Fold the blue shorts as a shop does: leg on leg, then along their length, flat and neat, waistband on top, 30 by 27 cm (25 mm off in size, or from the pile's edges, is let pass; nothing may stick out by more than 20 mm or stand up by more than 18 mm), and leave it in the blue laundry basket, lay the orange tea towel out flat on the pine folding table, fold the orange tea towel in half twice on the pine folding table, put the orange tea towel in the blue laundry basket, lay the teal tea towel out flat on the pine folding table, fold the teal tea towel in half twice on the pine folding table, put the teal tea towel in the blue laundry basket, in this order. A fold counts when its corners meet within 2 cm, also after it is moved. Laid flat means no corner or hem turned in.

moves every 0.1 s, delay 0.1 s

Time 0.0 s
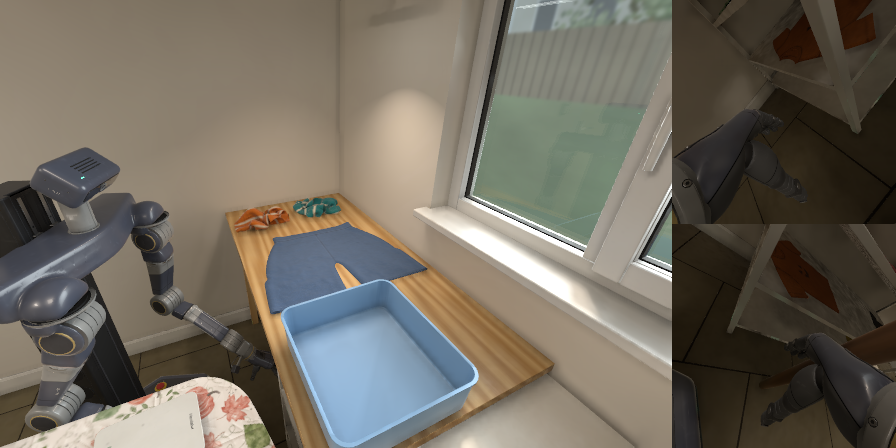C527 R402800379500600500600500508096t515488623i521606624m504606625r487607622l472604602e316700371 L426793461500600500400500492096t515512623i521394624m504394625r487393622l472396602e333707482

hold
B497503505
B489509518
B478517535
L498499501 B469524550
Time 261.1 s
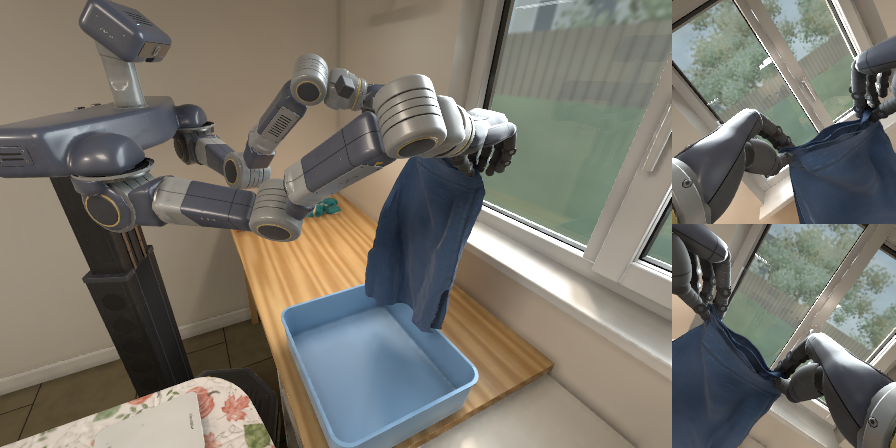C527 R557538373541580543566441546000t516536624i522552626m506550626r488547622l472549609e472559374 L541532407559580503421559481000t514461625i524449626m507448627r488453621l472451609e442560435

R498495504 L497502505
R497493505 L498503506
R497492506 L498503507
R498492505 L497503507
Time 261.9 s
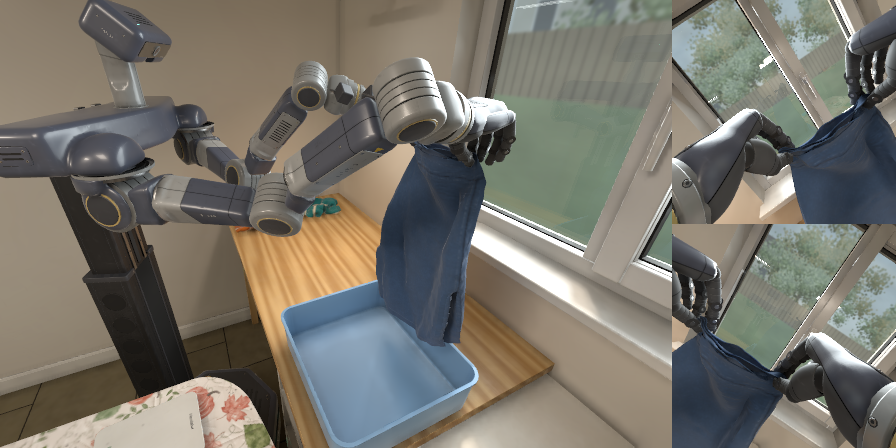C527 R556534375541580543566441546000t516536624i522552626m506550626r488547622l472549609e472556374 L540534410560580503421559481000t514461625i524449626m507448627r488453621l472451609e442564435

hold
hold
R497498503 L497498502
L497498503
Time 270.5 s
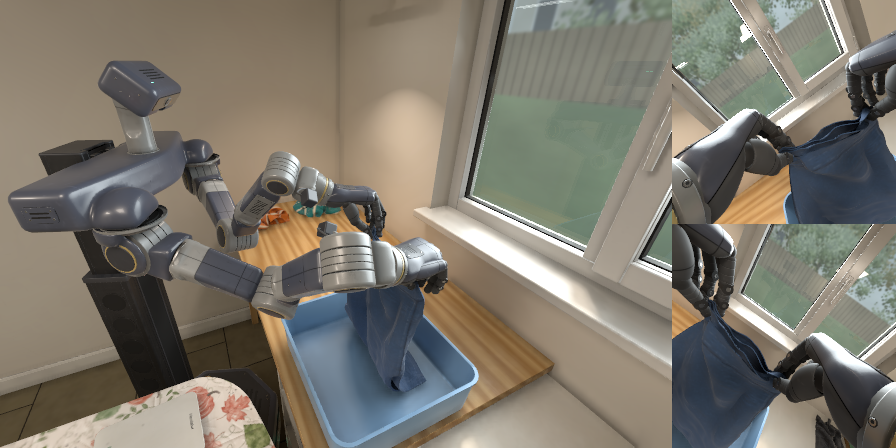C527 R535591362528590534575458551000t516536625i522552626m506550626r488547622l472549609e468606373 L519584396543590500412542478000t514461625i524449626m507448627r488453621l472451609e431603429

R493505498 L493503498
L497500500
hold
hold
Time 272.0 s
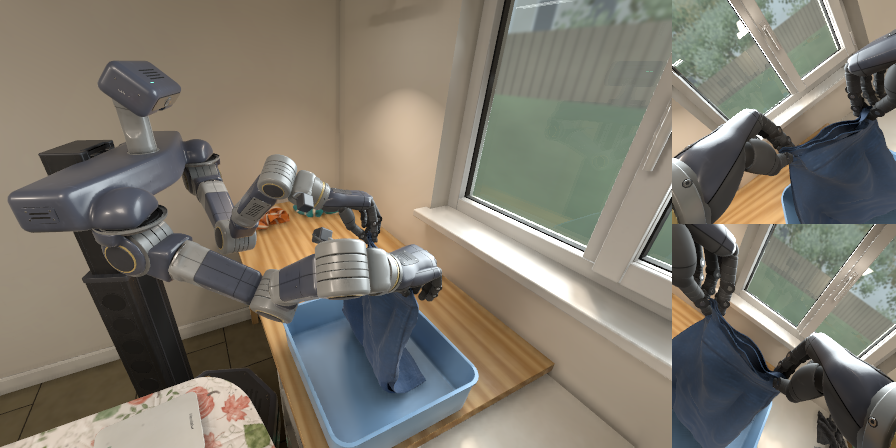C527 R533593361526591533575459552000t516536625i522552626m506550626r488547622l472549609e468608373 L517586395542591500411541478000t514461625i524449626m507448627r488453621l472451609e430604429

R488508491501501499500 L487507491500500499500
R488508491 L488506491
R489508492 L489507492
R489507493 L489507493500500499500
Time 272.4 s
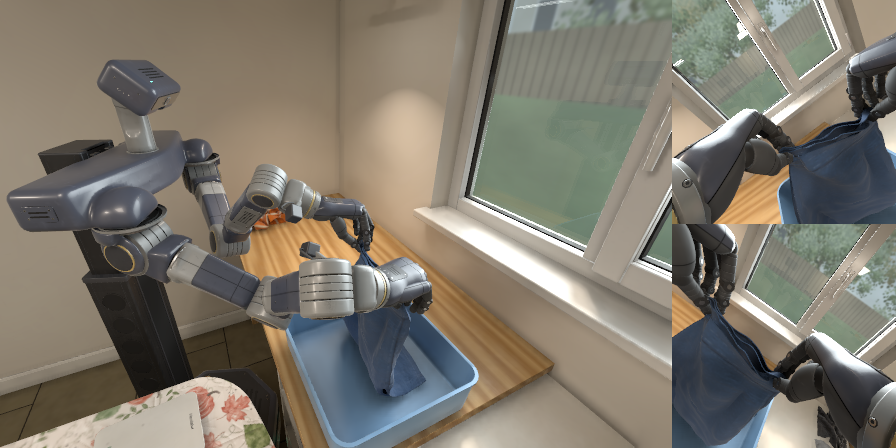C527 R528597356527590533575458551000t516536625i522552626m506550626r488547622l472549609e466611371 L512589390543590500412542478000t514461625i524449626m507448627r488453621l472451609e426606427

R489508493 L488507493
R489508492500500499500e498505498 L488507493
R489507492 L489507492500500499500
R489508492501500499500 L489507492
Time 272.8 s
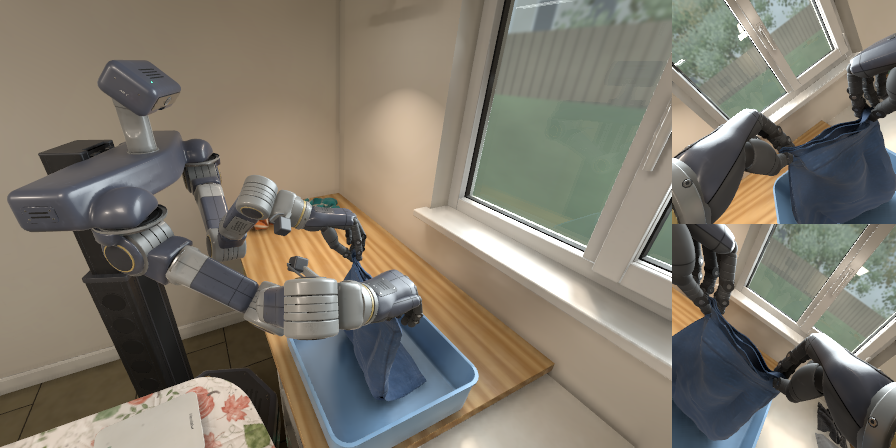C527 R524601353528590534575457551000t516536625i522552626m506550626r488547622l472549609e465614371 L508593387544590501412543478000t514461625i524449626m507448627r488453621l472451609e423609427

R488508492e493509492 L489507493500501499500
R489508492e491512488 L488508493
R489508492500500499500e490513487 L488508492500500499500
R489508493e490512489 L489508492
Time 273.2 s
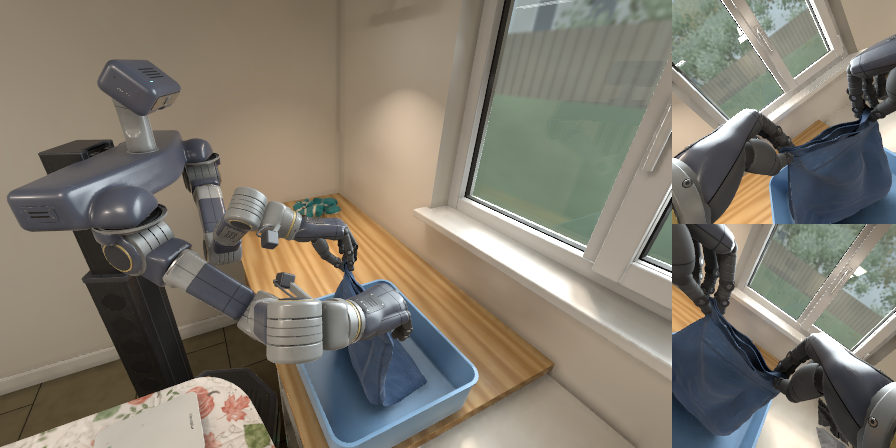C527 R519605349529589535574456551000t516536625i522552626m506550626r488547622l472549609e461619367 L504597383545589501413544479000t514461625i524449626m507448627r488453621l472451609e420612427

R489508493501500499500e490511490 L489508493500500499500
R490508493e491510491 L489508494500500499500
R493504496e495506494 L493504497500500499500
hold
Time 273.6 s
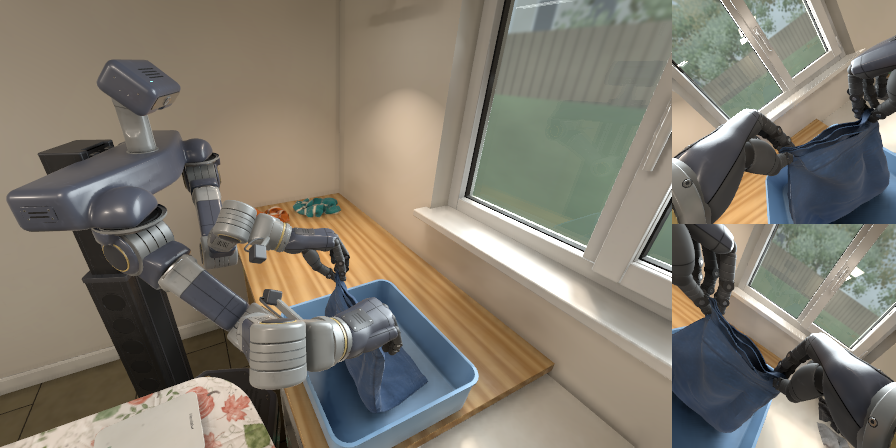C527 R516608346530589535574455550000t516536625i522552626m506550626r488547622l472549609e457624363 L500600380546589501413545479000t514461625i524449626m507448627r488453621l472451609e418614427

hold
R499499502
hold
hold
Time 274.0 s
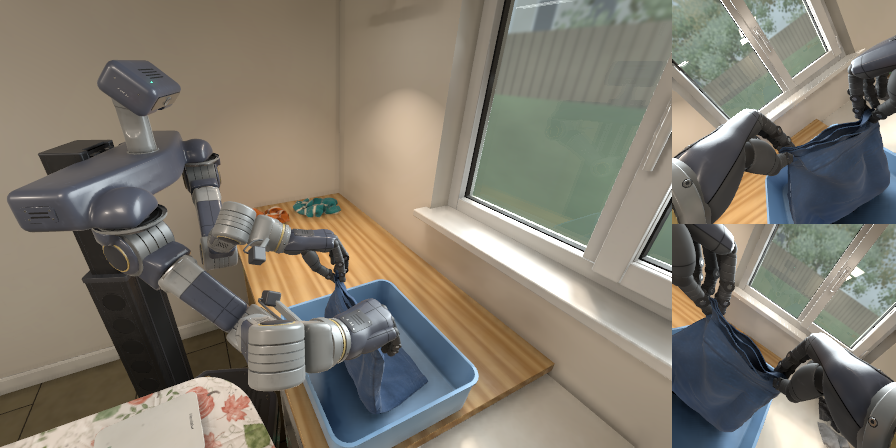C527 R516608346530589535574455550000t516536625i522552626m506550626r488547622l472549609e457624363 L500600380546589501413545479000t514461625i524449626m507448627r488453621l472451609e418615427

L498499500
hold
hold
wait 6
L499498501e510499505
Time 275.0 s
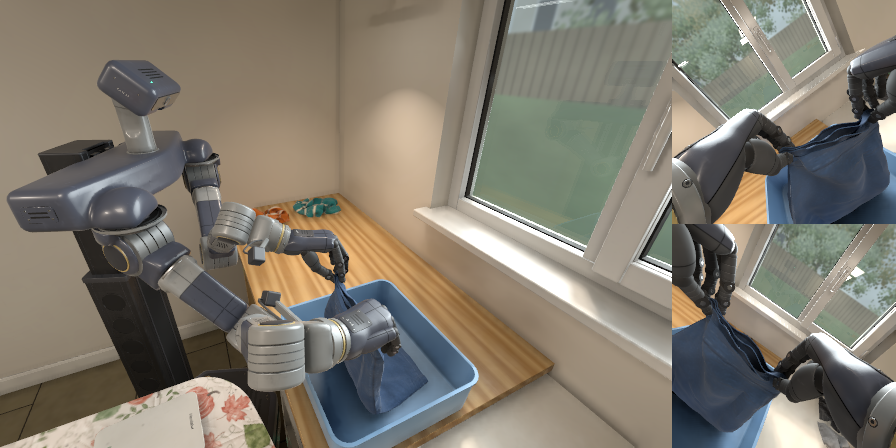C527 R516608346530589535574455550000t516536625i522552626m506550626r488547622l472549609e457624363 L500600380546589501413545479000t514461625i524449626m507448627r488453621l472451609e418614427

Le518499510
L499499502e520499511
Le519498511
Le519496511
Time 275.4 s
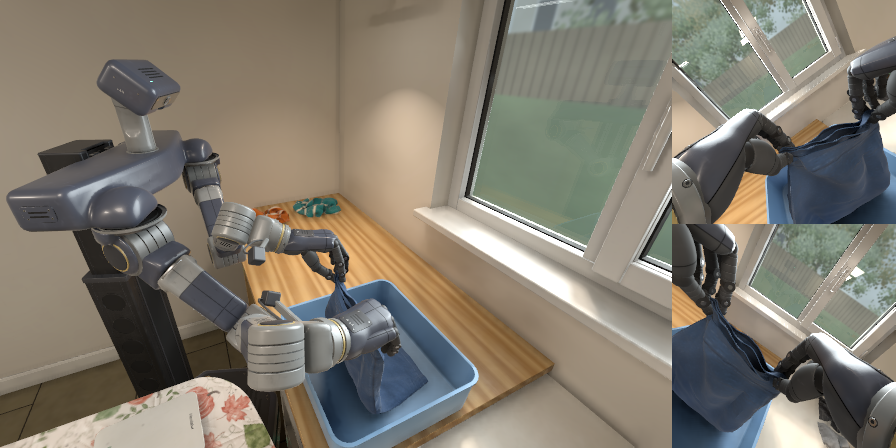C527 R516609346530589535574455550000t516536625i522552626m506550626r488547622l472549609e457624363 L500600380546589501414546479000t514461625i524449626m507448627r488453621l472451609e426614431

Le519494511
Le518494511
R496500499 L496500500e513495507
R491502497500500499500e492507491 L491502497e503499502
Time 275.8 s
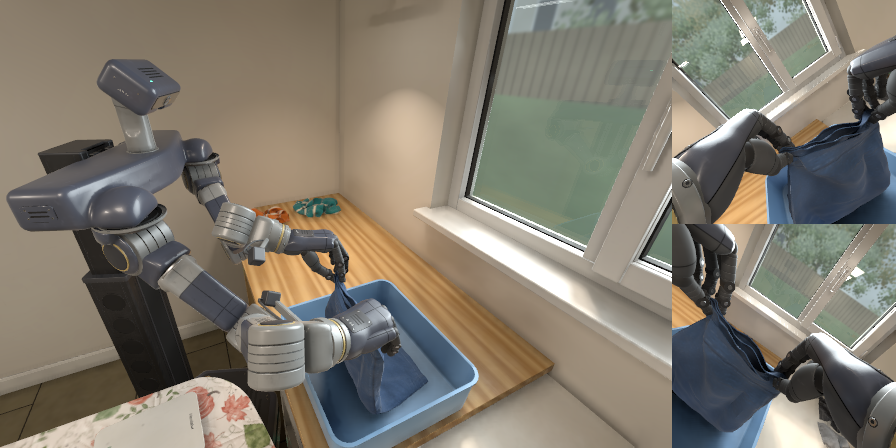C527 R516608346530589535574455550000t516536625i522552626m506550626r488547622l472549609e457624363 L500600380547589501414546479000t514461625i524449626m507448627r488453621l472451609e433612435

R487504495e487511488 L487503495
R486505494e487511488 L485504494500500499500
R486505494e488510489 L485504494
R487505494500500499500e489509491 L487505495
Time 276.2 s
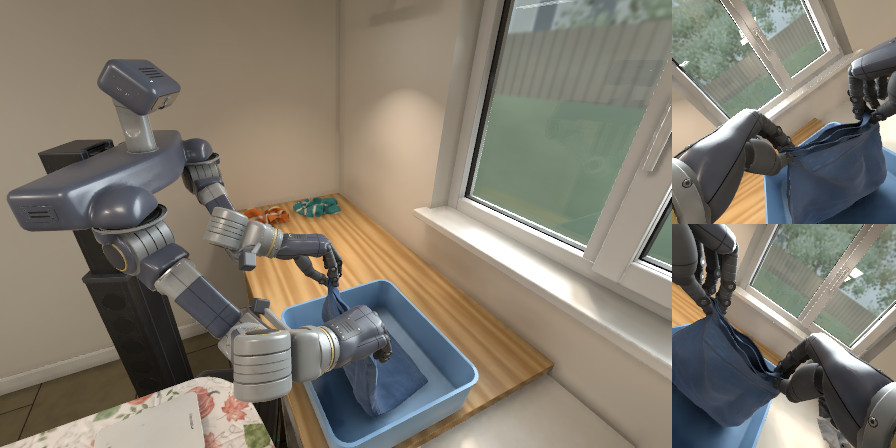C527 R511611343531588535573454550000t516536625i522552626m506550626r488547622l472549609e451629358 L495602377547588501414546479000t514461625i524449626m507448627r488453621l472451609e431614434

R488506495e489508492 L488505495
R488506496e488508492 L487506495500500499500
R487506495501500500500e488508492 L487505495
R486505495e488507492 L487505495
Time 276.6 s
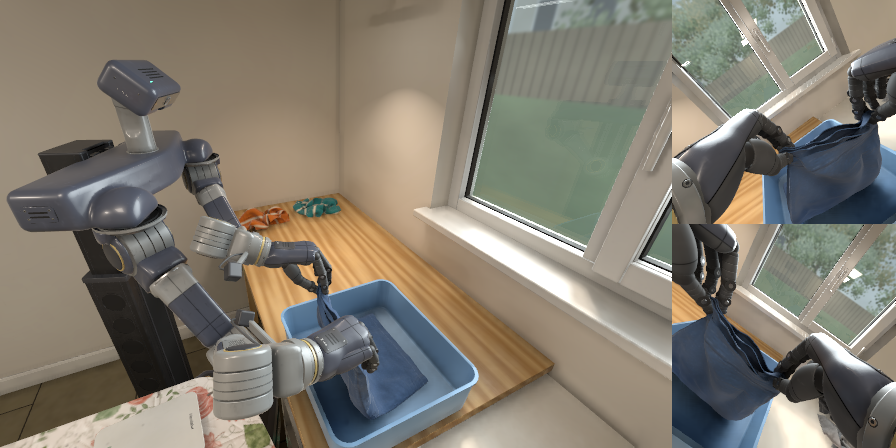C527 R506613341531588536573454550000t516536625i522552626m506550626r488547622l472549609e447632356 L491605375548588501414547479000t514461625i524449626m507448627r488453621l472451609e429615434

R487506495500500499500e488507493 L487505495
R488506495e489507494 L487506496500500499500
R488507495e489506495 L487507496
R488507495501499499500e489506495 L487506495
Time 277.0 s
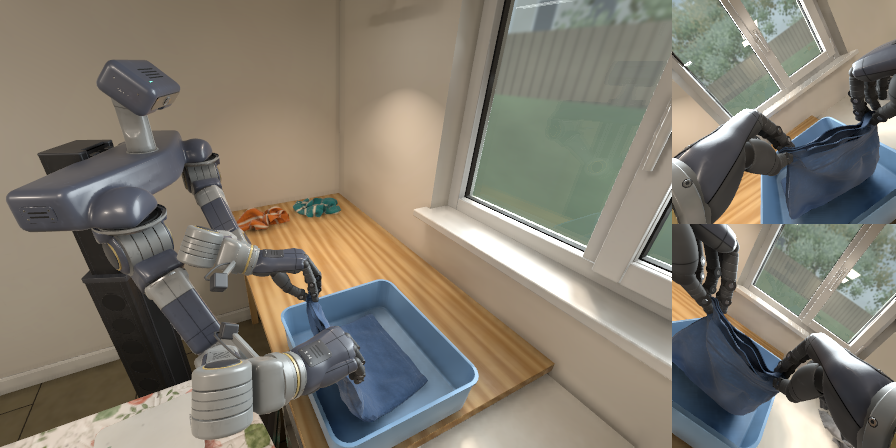C527 R500617338532588536573453550000t516536625i522552626m506550626r488547622l472549609e441636353 L485608372549587501415548479000t514461625i524449626m507448627r488453621l472451609e426617433

R487507495e488506495 L488506495
R487507495e488506495 L488507496501500499500
R491505497e491505497 L490504497e492504497
R495502500 L494501500
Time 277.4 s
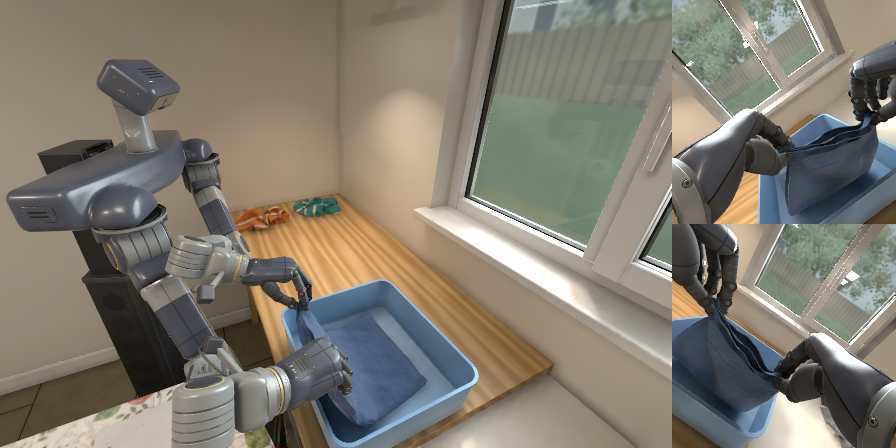C527 R495620336533587537572452550000t516536625i522552626m506550626r488547622l472549609e436638351 L480612370549587502415549479000t514461625i524449626m507448627r488453621l472451609e423618432

R498499501
hold
L499499501
hold
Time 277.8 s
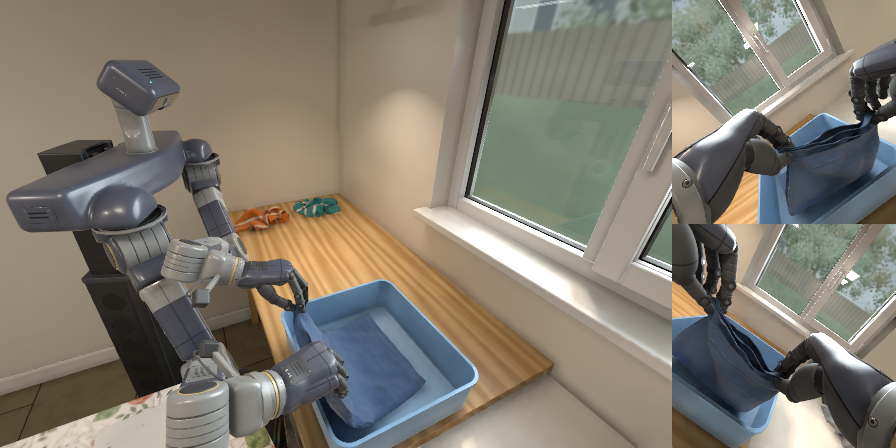C527 R495621336532587537572452550000t516536625i522552626m506550626r488547622l472549609e436639351 L480612370549587502415549479000t514461625i524449626m507448627r488453621l472451609e422619431

hold
hold
R499496500 L499496501
R500493500 L499492500499501500500
R500491499 L499491499499501501500
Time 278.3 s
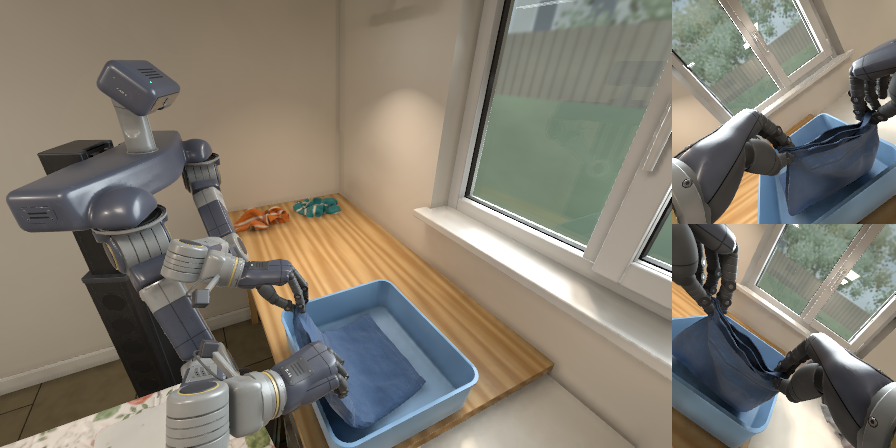C527 R495620335532587537572452550000t516536625i522552626m506550626r488547622l472549609e436638351 L480611369549587502415549479000t514461625i524449626m507448627r488453621l472451609e423618431

R500491499499500501500e500495493 L500491499
R499492499e498496492 L500491499
R499492499e500496494 L499492499
R500491499e501496495 L499492500
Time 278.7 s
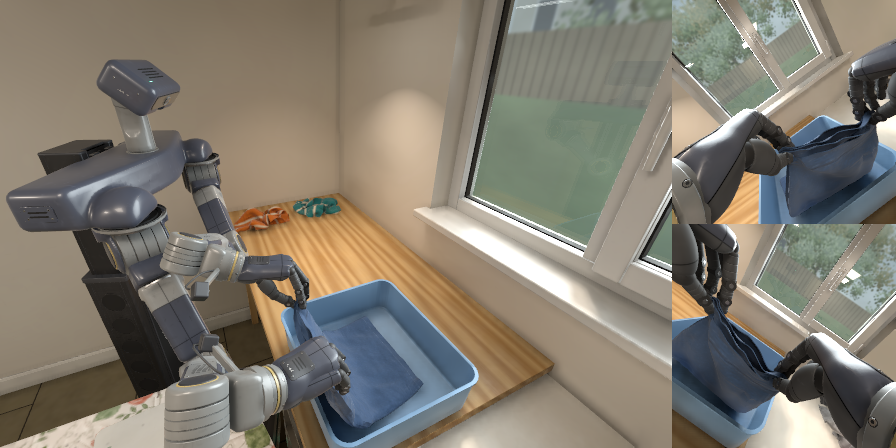C527 R495616334531588537572453550000t516536625i522552626m506550626r488547622l472549609e436636348 L480608368548587501415548479000t514461625i524449626m507448627r488453621l472451609e423615430

R500492500e501496495 L499491500500500501500
R499495501
hold
hold
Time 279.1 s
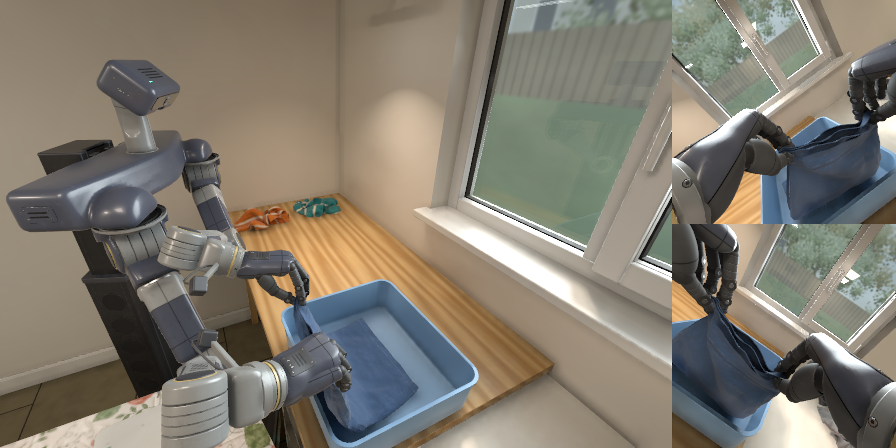C527 R496614334531588537572453550000t516536625i522552626m506550626r488547622l472549609e437635347 L480605368548588502414547479000t514461625i524449626m507448627r488453621l472451609e423613429

hold
hold
hold
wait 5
R499505503499501501500e494504499 L499506504499500500500
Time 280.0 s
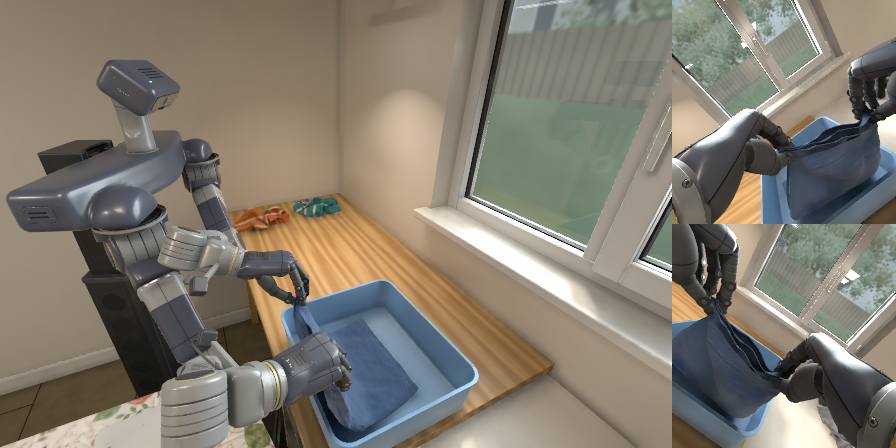C527 R496614334532588537572453550000t516536625i522552626m506550626r488547622l472549609e437635347 L480606368548588502414547480000t514461625i524449626m507448627r488453621l472451609e423614429

R500512506e487509499 L500513507499500501500
R500515508499500501500e485510500 L500516508
R501514509e486508500 L501515508499500501500
R502513510499500501500e487507500 L502515510499500502500
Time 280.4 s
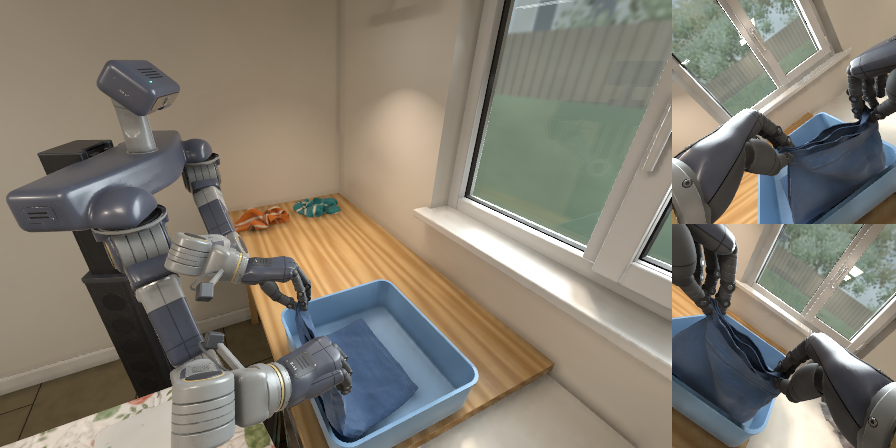C527 R497620337530589535574455551000t516536625i522552626m506550626r488547622l472549609e431639347 L481612370546589501413545479000t514461625i524449626m507448627r488453621l472451609e423619432

R504513511498500502500e489506500 L504514511
R505512511e494505502 L505513511500500502500
R506511511499500501500 L506512511499500502500
R508510511499500502500 L508510511499500502500
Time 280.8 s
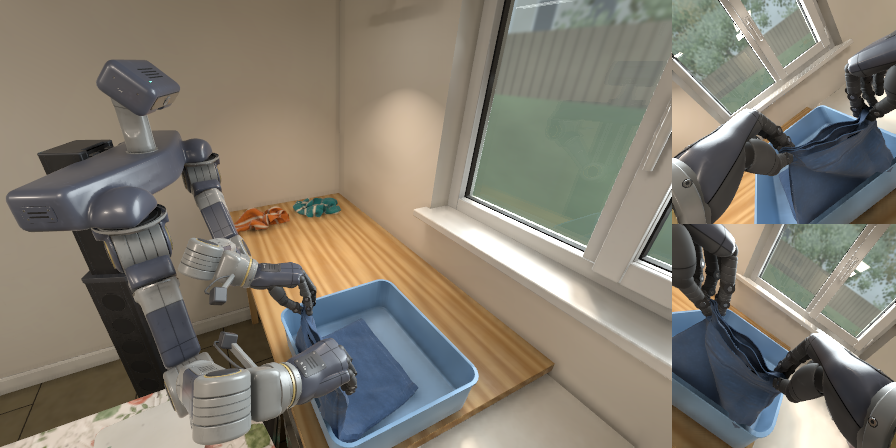C527 R499626341528590534575458551000t516536625i522552626m506550626r488547622l472549609e428642348 L484619375543590500412542479000t514461625i524449626m507448627r488453621l472451609e424624436

R509509511499500502500 L509509511499500502500
R510509510498500501500 L511508511499500502500
R511508510498500501500 L512507511500500502500
R513507510499500502500 L513507511500500502500
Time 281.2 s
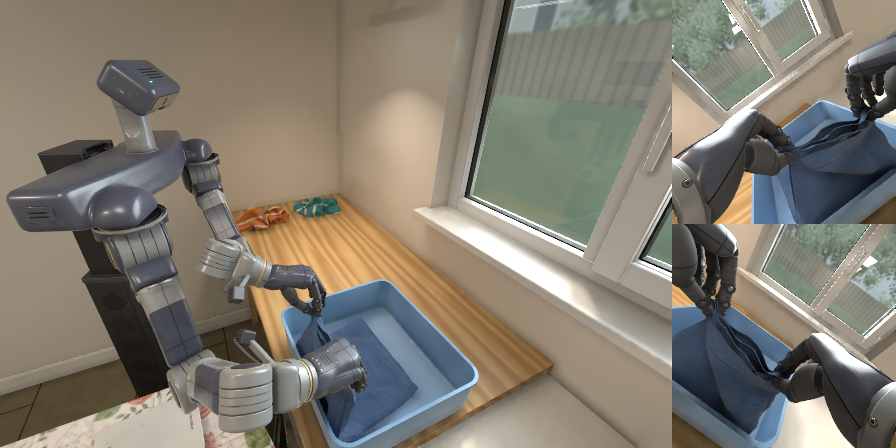C527 R504631345525591532576461552000t516536625i522552626m506550626r488547622l472549609e429642350 L489623379540592499411539478000t514461625i524449626m507448627r488453621l472451609e426626440

R513507510499500502500 L513507511499500502500
R512507510498501501500 L513507510499500502500
R512507510498501501500 L513507511499500502500
R511507510498500502500 L512508510499500502500
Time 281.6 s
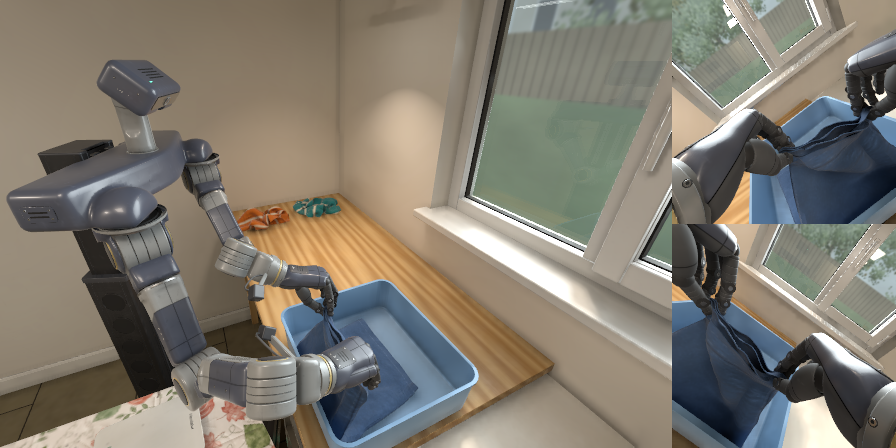C527 R510634349523593530577464553000t516536625i522552626m506550626r488547622l472549609e430642352 L495627383537593498409536478000t514461625i524449626m507448627r488453621l472451609e428628443

R511507509498500502500 L512508510499500502500
R511507509498501501500 L512508510499501502500
R511507509497501501500 L513508510498501502500
R511508509497501501500 L513507510498501502500
